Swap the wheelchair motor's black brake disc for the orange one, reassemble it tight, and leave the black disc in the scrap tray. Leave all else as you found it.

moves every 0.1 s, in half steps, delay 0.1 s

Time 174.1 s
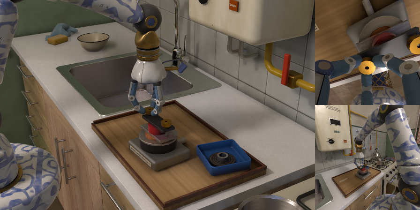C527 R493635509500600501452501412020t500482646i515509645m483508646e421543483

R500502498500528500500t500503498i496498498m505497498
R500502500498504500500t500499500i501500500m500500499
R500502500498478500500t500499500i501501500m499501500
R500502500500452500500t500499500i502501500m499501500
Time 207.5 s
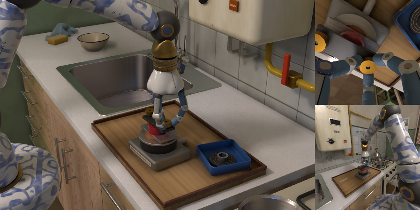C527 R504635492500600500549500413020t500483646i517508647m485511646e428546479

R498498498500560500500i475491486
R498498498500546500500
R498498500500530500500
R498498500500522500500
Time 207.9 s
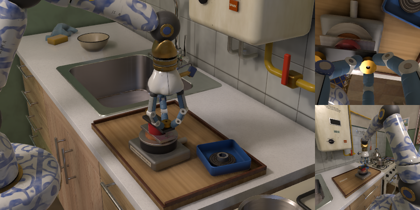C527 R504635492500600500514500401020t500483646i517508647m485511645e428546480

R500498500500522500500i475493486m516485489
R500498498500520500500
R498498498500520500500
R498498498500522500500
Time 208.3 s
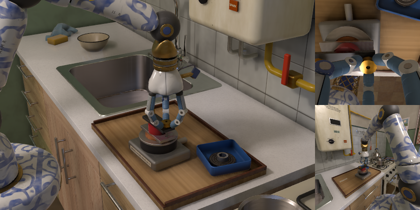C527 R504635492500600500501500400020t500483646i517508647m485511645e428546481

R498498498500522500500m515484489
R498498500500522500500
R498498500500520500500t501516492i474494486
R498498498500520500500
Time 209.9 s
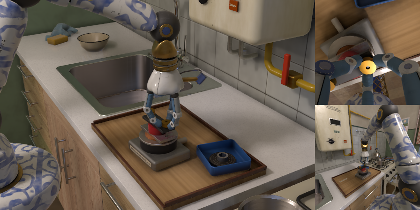C527 R504636492501600500457500410020t500483646i516509646m484510646e428546483

hold
R498498498500500500500t501512494i482494491m512490493
R496498498t500503498i494499498m503496498
R496498498500500500500t500499500i500501500m499500500
Rt500499500i501502500m498501500
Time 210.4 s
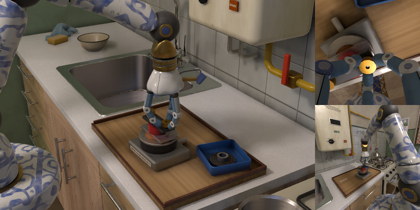C527 R504635492501600500457500410022t500481646i517508647m484510646e427546482

Rt500499500m498501500
Rt500499499i501502499m498501500
Rt500497499i502502499m497502500
Rm498501500
R500496500t500498500
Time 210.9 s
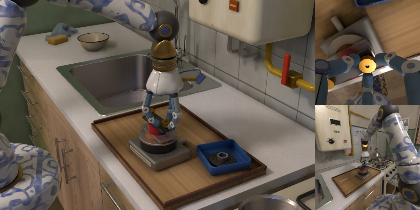C527 R503635492501600500457500410028t500478646i519511646m482511646e427546482

R500484500i501501500m499500500
R500466500t500499501m498500501
R494444498
R492428498m499501501
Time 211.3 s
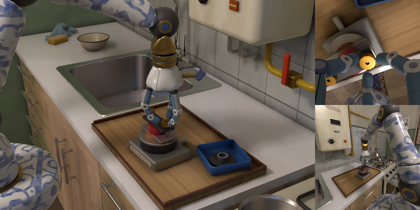C527 R503632492501600500457500410031t500476646i521512646m480512646e426545482

R488414499
R486410499
R484414497
R486426497
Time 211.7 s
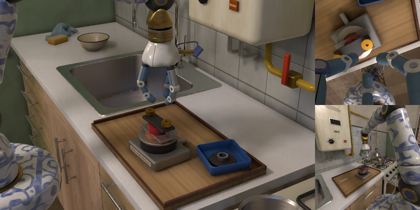C527 R501615491501600500457500410033t500476647i521512646m479512647e421543480

R490448498
R492468498
hold
hold
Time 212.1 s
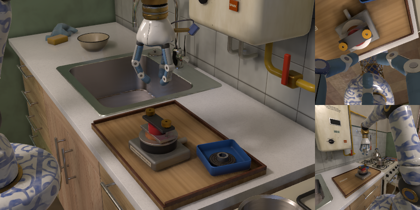C527 R499603491501600500457500410033t500476647i521512646m479513647e418542479

hold
hold
R500498500
hold
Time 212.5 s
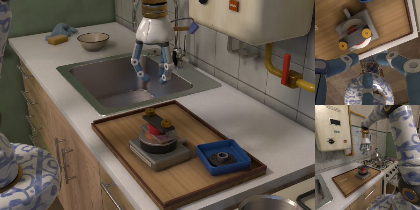C527 R498603491501600500457500410033t500476647i521512646m479513647e418542479

hold
hold
hold
hold
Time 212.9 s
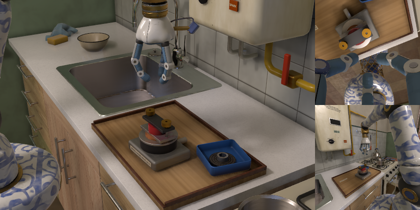C527 R498603491501600500457500410033t500476647i521512646m479513647e418542479

hold
R500500500
hold
hold
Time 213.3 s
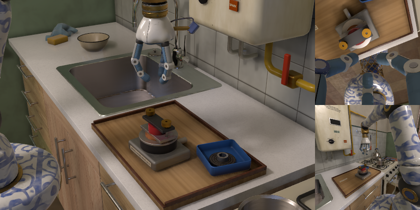C527 R498603491501600500457500410033t500476647i521512646m479513647e418542479

done
